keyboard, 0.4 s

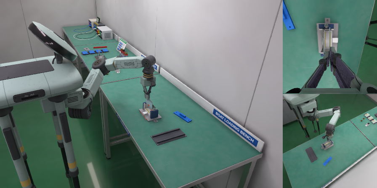R 50 737 1286, -1 100 1, -91 0 -42, 1. Base. Camera 870, 1 49 87, 100 -1 0

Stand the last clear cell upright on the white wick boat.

> f20 w1 x1
